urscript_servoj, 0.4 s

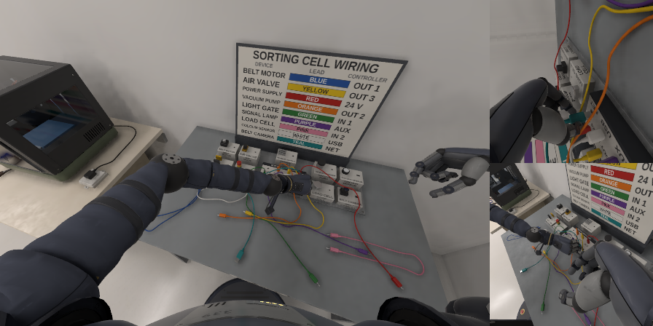R joints 37 108 -51 101 154 -71 -19, 341 -411 1156, -41 64 -65, 91 35 -22, 16, tips 15 25 124, 15 68 125, 6 44 74, -10 40 66, -21 39 60. L joints 68 -4 -114 69 0 -15 20, 531 -230 878, 74 -26 -62, 35 94 1, 4, tips 15 -33 124, 15 -61 126, 7 -45 63, -10 -43 57, -22 -42 51. Torso joints 789. Base. Head 0 50. Camera 127 0 1496, 64 0 -77, 0 -100 0
servoj([0.6501, 1.8900, -0.8877, 1.7566, 2.6820, -1.2330, -0.3344]) # right
rq_move(213) # right
set_thumb([0.015, 0.025, 0.124]) # right
set_index([0.015, 0.068, 0.125]) # right
set_middle([0.006, 0.044, 0.074]) # right
set_ring([-0.010, 0.040, 0.066]) # right
set_little([-0.021, 0.039, 0.060]) # right
servoj([1.1938, -0.0739, -1.9927, 1.2019, -0.0014, -0.2676, 0.3443]) # left
rq_move(243) # left
set_thumb([0.015, -0.033, 0.124]) # left
set_index([0.015, -0.061, 0.126]) # left
set_middle([0.007, -0.045, 0.063]) # left
set_ring([-0.010, -0.043, 0.057]) # left
set_little([-0.022, -0.042, 0.051]) # left
set_torso([0.789])
set_base([0.000, 0.000, 0.0000])
set_head([0.0001, 0.8811])

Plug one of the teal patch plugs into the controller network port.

servoj([0.6501, 1.8903, -0.8875, 1.7577, 2.6818, -1.2323, -0.3339]) # right
rq_move(214) # right
set_thumb([0.015, 0.025, 0.125]) # right
servoj([1.1365, -0.0495, -1.9319, 1.2018, -0.0923, -0.2634, 0.3227]) # left
rq_move(255) # left
set_thumb([0.015, -0.041, 0.122]) # left
set_index([0.016, -0.052, 0.124]) # left
set_ring([-0.011, -0.043, 0.057]) # left
set_base([0.000, 0.000, 0.0003])
